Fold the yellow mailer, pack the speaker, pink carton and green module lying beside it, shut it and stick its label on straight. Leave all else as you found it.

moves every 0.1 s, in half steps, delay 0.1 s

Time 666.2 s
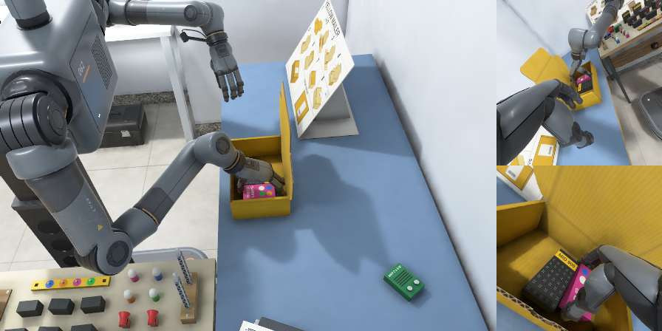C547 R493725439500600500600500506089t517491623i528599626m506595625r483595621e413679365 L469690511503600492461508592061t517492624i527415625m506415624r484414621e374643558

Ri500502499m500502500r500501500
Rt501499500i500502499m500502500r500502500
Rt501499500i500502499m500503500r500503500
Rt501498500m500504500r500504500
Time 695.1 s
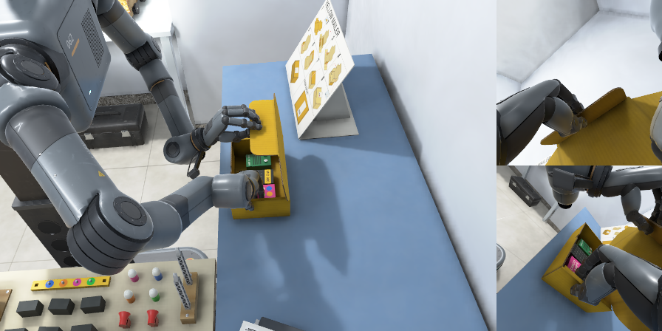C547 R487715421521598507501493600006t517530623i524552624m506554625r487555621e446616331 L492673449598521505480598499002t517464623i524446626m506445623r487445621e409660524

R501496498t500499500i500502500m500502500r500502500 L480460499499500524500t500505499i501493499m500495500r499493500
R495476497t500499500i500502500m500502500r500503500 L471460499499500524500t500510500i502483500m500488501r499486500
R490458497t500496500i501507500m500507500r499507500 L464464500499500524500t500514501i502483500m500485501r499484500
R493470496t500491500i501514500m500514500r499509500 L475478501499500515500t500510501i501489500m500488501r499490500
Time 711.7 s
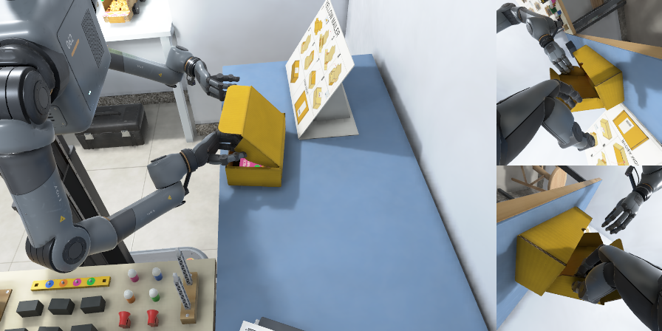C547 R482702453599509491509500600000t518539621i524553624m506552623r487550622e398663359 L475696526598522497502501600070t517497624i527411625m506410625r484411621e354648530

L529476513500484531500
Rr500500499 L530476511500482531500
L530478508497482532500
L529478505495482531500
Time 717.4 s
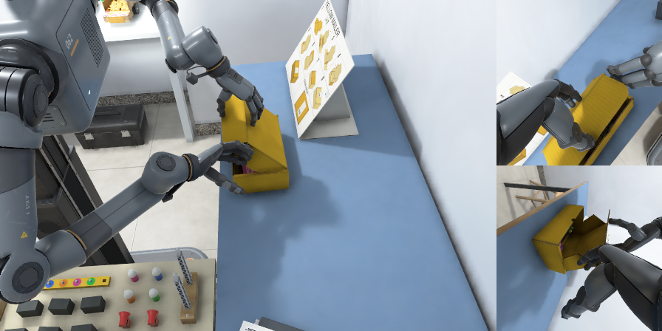C547 R484695427583556490512500599085t517496624i528597625m506597624r483598621e391651338 L480685473487599503404487523071t517497623i528409625m506410625r484411621e418627556

R555508501505504538500m500499500 L492518503501500503500
R555506505506504537500i500501500m500501500 L491516504501500503500
R556506504504504536500t500501500 L492512503501500503500t500499500
R559508503505504538500
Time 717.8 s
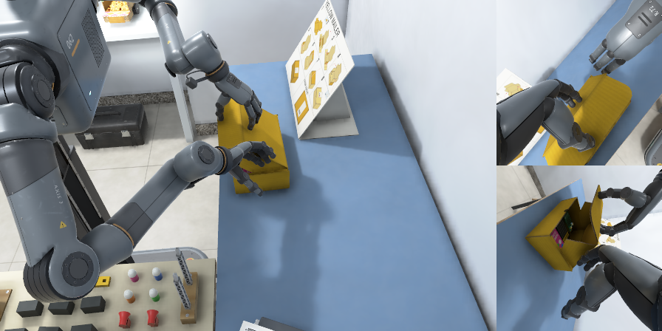C547 R498697427562578491515500599084t517496624i528597625m506597625r483597621e421642333 L478688473486599503404485523071t517497623i528410624m506410625r484411621e417628556

R557508506505502538500 Li500502501
R555508512506502537500
R550508525507504535500
R543510544506504532500
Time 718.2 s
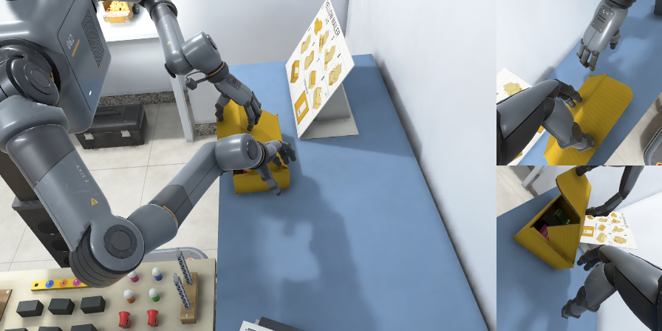C547 R509699431538592493517500598084t517497624i528597625m506597625r483597621e441633338 L478688473485599503404485523070t517497623i527411625m506410625r484411621e417628556

R532512565506502532500
R525512584507502530500 Li500501500
R522514594505502530500
R518518598506500528500
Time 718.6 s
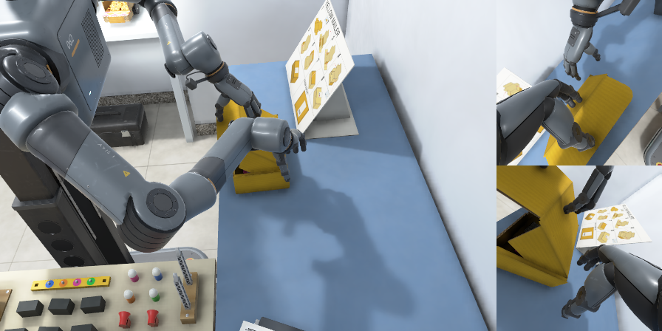C547 R515703448515599497519500598084t517497624i528597625m506597625r483597621e456632355 L478688473485599503404485523070t517497623i527411625m506410625r484411621e417628556

R515520590505500525500
R511526575504502520500
R507536557504502515500
R501548534503502508500
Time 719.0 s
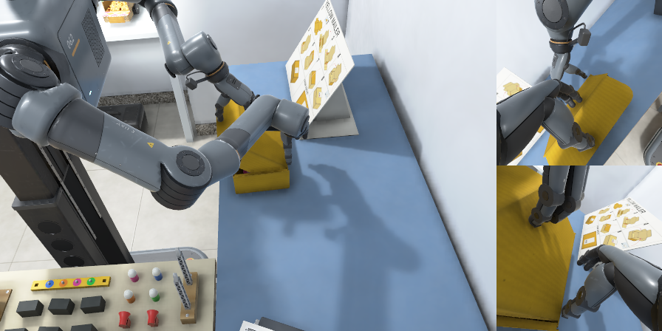C547 R517709466498600500519500598086t517494623i528597625m506597625r483597621e462634375 L478688473485599503404485523070t517497623i527410625m506410625r484411621e417628556

R496544516501500503500t500502500
Rt501511502
R496534494t503516503
Rt504518504 Li500503499
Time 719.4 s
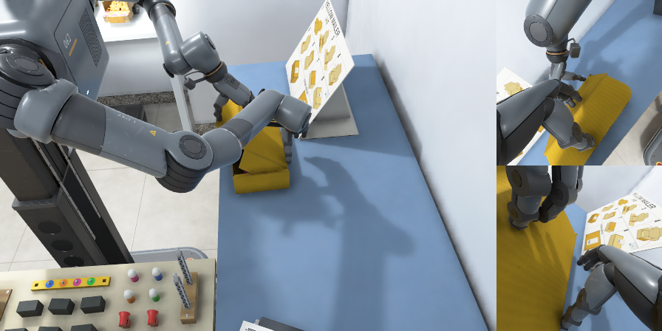C547 R516711468497600496519504598096t515485621i528597625m506597625r483597621e463634381 L478688473486599504404485523071t517497623i528409625m506410625r484411621e417628556

Rt503520504
R496522496512498499500t503522503 L504502502499498502500i500502500
R497506501511492496500t503524503 L504502504499492502500
R501496507513486493500t503524503 L505502507502488501500
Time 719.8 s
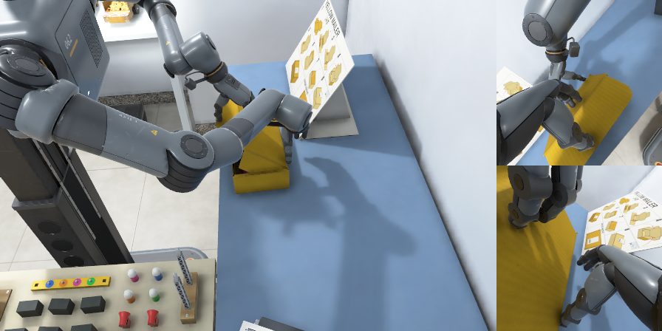C547 R516710468497600495517505598087t517493623i528597625m506597625r483597621e463633381 L478688473485599503403485520070t517497623i528410624m506410625r484411621e417629556

R504496515512482490500t501516501 L505502507500488500500
R506496514505484489500t499494500 L502500505500488500500i500502500
R502502514503484490500t498489499 L500498504500486500500i500501500
R500514509502486492500t498489499 L500500504500486500500i500499500
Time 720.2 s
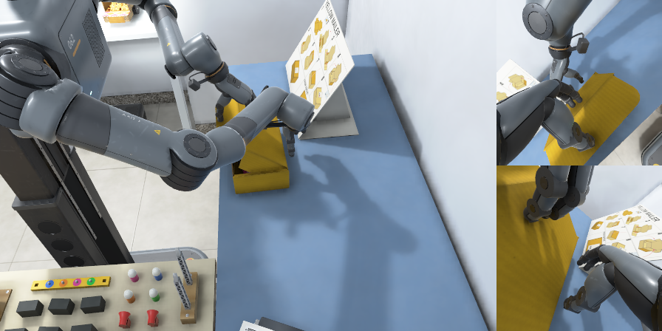C547 R518710471504600499504500600079t518502624i528597625m506597625r483597621e463633383 L479688475485599501402484510069t517497623i527412624m506410625r484411621e416630555

R500526504501492494500 L500502504500488500500
R499526502 L500502504500490500500
R500514500t500499500 L501500503
R500502500
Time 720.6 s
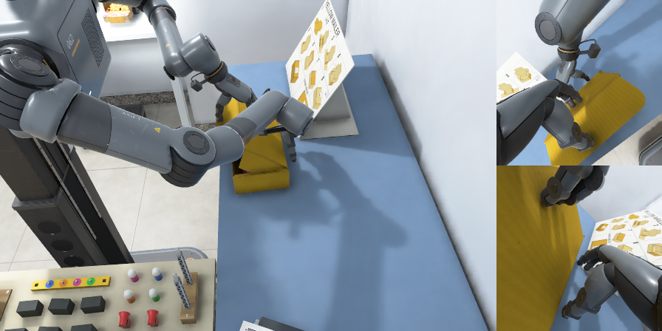C547 R518715472507600500500500600084t517496623i528597625m506597625r483597621e462635386 L479689475484599500401484503070t517497623i527411625m506410625r484411621e415631555

hold
hold
Lt500500501
hold
R501500498
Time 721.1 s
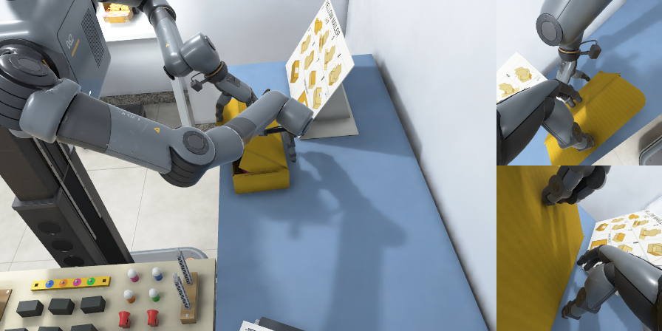C547 R517715472507600500500500600084t517496623i528597625m506597625r483597621e462635386 L479688475484599500401484503070t517497624i527411625m506410625r484411621e416631555

hold
R500500500
Lt500500499
hold
hold
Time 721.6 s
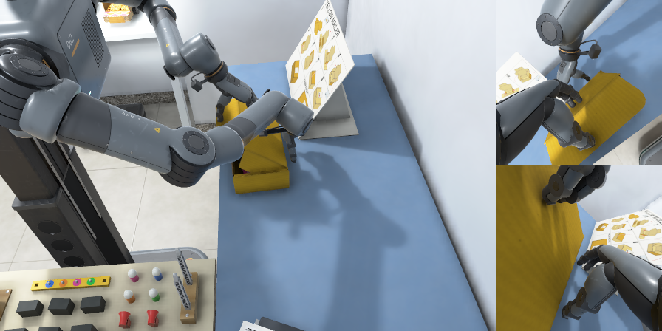C547 R518715472507600500500500600084t517496623i528597625m506597625r483597621e462635386 L479688475484599500401484503070t517496624i527411625m506410625r484411621e416631555

R489500499500498500500
R479500501 L501502498501500498500
R485500499500498500500 L499504497500500491500
L501506498499498484500
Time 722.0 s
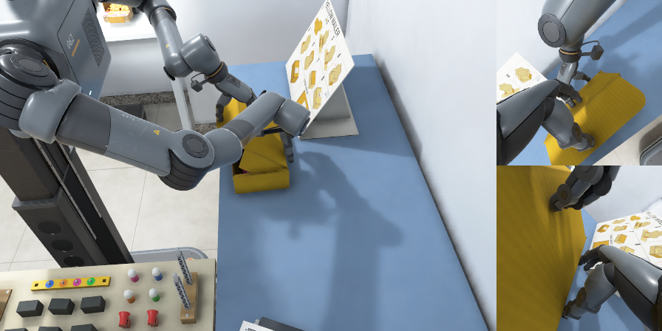C547 R515715472507600500499500600084t517496623i528597625m506597625r483597621e462635384 L479689475487599501401487503070t517497623i527411625m506410625r484411621e415632555

L501510498499498479500
L501512498498498477500
L501516498498498472500
L503522499499500470500
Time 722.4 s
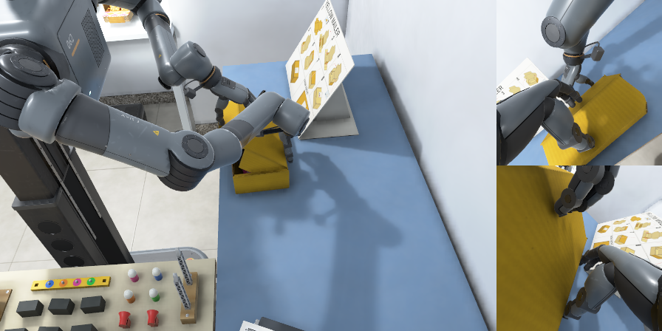C547 R515715472507600500499500600084t517496623i528597625m506597625r483597621e462635384 L480691475502600500400502502071t516498623i527411625m506410625r484411621e411634555

L504526500499500475500t501498501
Ri500499500 L508526502498500481500
L513528502497500487500t502496501e494508495
L517530502499500493500
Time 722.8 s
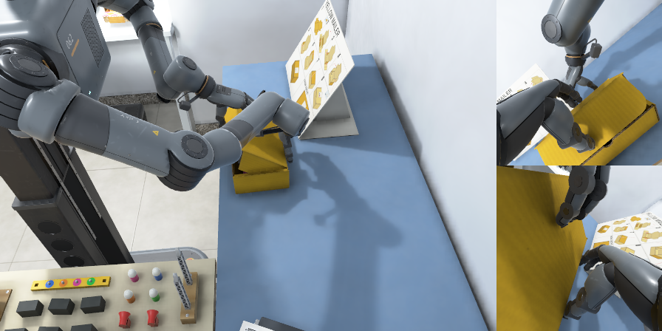C547 R515715472507600500499500600084t517496623i528596625m506597625r483597621e462635384 L481696475519598499402519503073t516500623i527411625m506410625r484411621e405637554

L520530501500500500500t502494501
L518530500500500504500
Ri500501500 L511526501500498500500t501493501
L502522501500498496500t501492500
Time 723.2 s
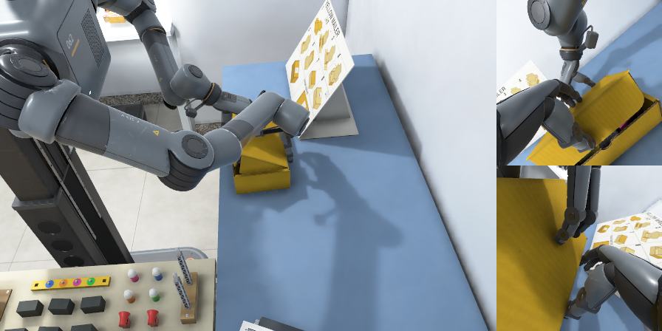C547 R515715472507600500499500600084t517496623i528596625m506597625r483597621e462635384 L484702476518598500402518502073t517499624i527410624m506410625r484411621e406639552

R497500501 L496520500500500496500t500495500i500503500m500501500r500504500
L496522500t500493501i500505501m500503500r501506500
L494522499500500500500
L494520499
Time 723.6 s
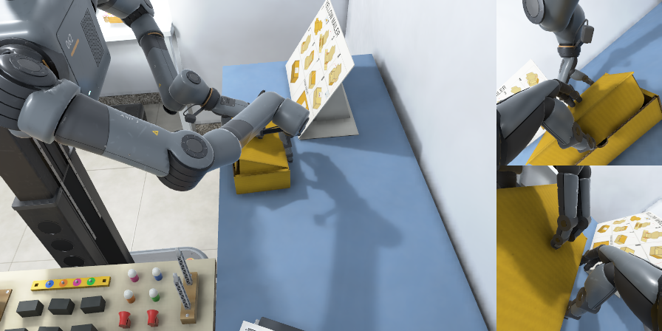C547 R515715472507600500499500600084t517496623i528597625m506597625r483597621e462635384 L483705475522598500402522502073t517500624i527411625m506410624r484416621e404641551

L496516500i500504500
L496510498500500504500t500495500i500503500m500502500
L495506493502500514500t500498500i500501500m500501500
L493504487501500525500t500501500i500499500m500499500r500499500
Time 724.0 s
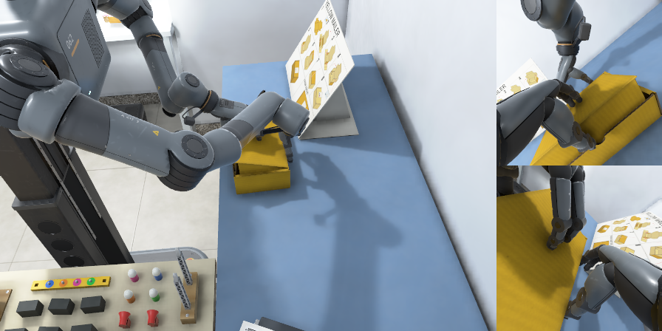C547 R515715472507600500499500600084t517496623i528596625m506597625r483597621e462635384 L482706475519598500402519502073t517500624i527411625m506409624r484416621e404642550

L490506488501502525500i500499500r500498500
L490510493502502519500t500500501i500501500m500501500r500499500e522494500
L488512496501502516500t500501500i500500501m500501500r500499500
L489512499500500513500t500504500i500497500m500498500r500496500
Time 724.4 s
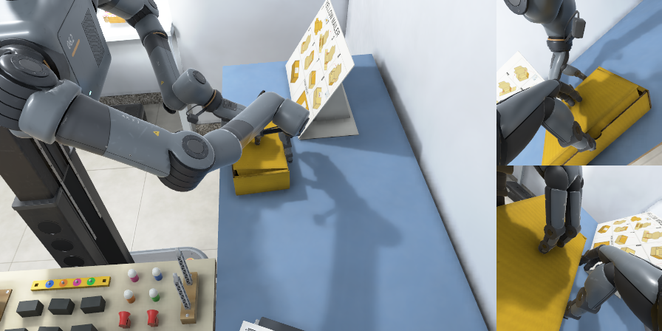C547 R515715472507600500499500600084t517496623i528597625m506597625r483597621e462636384 L481707473506600500400506502076t517500624i528409625m506406624r484415621e408641550

Lt500505500i501492500m500494501r499490500
Li501492500m500494501r499487500
L497504501i500495500m500494501
Li500500499
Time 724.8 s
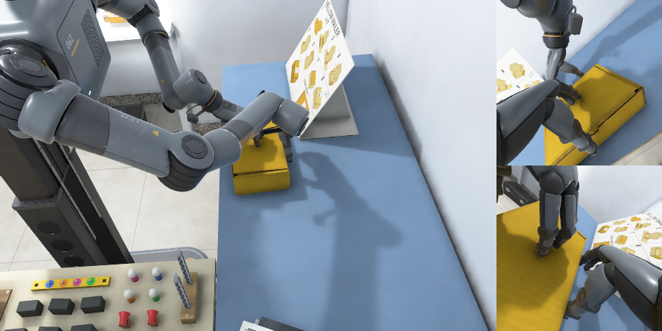C547 R515715472507600500499500600084t517496623i528597625m506597625r483597621e462636383 L479708473503600500400503502088t516506624i528400625m506402624r483403622e409641550

Li500502500
hold
R502494496t500504500i500497500m500497500r500496500 L497502501m500497500
R508462484t500509500i499492500m500492500r501491500 L474484494499500497500
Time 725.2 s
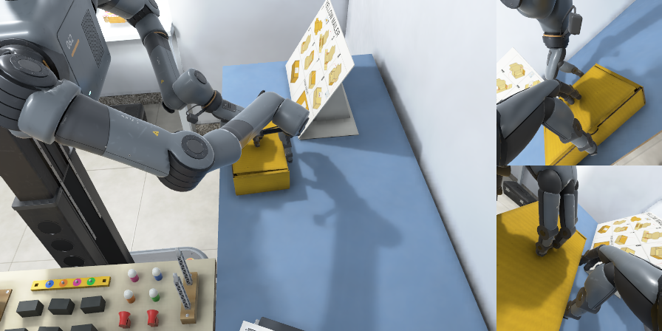C547 R515714472507600500499500600083t517497623i528596625m506596625r483596621e462635383 L479708473502600500400502502089t516505624i528401625m506400625r483401621e408641550

R513426469t500513500i499488500m500488500r501487500e517466448 L450466488500498491500
R508410457t500512500i499488500m500488500r501487500 L439478487m500502500
R501416453t500512500i499488500m500488500r501488500 L442504491
R500450469t500502500i500499500m500499500r500496500 L461526494m500503500
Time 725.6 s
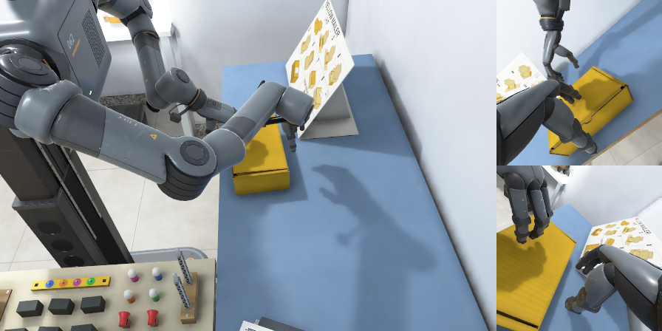C547 R517699465508600500499500600056t517510624i527583625m506583625r484582621e464630373 L469704471507600500400507501089t517505624i528402625m506399625r483401621e403641551

R503484490t501511499i500495499m500497499r500496500 L479538498500500500500
Rt500502500i500496500m500496500r500497500 L493532501
Rt500503500 L499518502
Rt500499500i500500501m500499500 Le504498500
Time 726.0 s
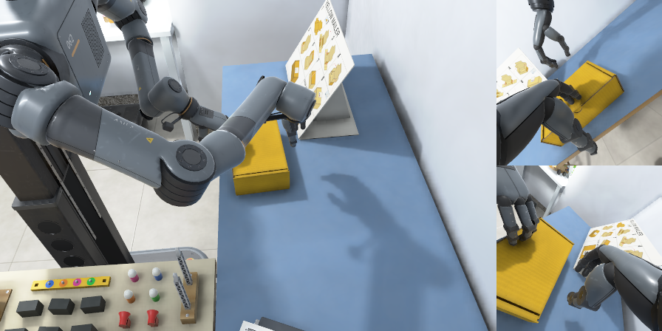C547 R517695462507600500499500600043t517517623i526576625m506577624r485576621e465627369 L464710470507600500400507502088t517505624i528402625m506401624r483401621e399643550

Rt500512498i500494499m500498499
Rt500501500i500498500m500498500 L498502499
Rt500506499i500495499m500497500
Rt500495501i500502500m500499501 L500502500
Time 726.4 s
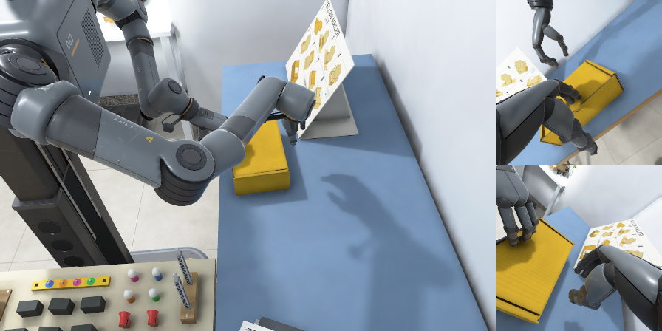C547 R517695462507600500499500600034t517523623i526572624m506574624r485576621e465627369 L464711470507600500400507501088t517505624i528402625m506400624r483401621e399643550

hold
hold
Rt500495501i500506501m500502500r500499500
Rt500487501i501515502m500510501r501488495 Lm500502501
Rt500477500i502521501m500521501r502469476
